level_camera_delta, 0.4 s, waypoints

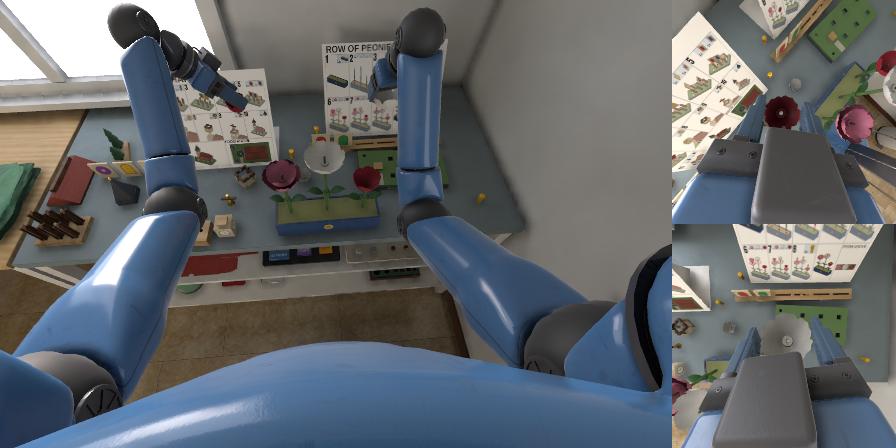R 125 445 620, -6 84 54, 97 -8 23, 72. L -241 449 604, 46 82 33, 59 0 -81, 49. Base. Camera 792, 0 87 49, 100 0 0

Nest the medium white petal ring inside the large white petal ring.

R396477404516486510490 L500500500500500500491 B500500500
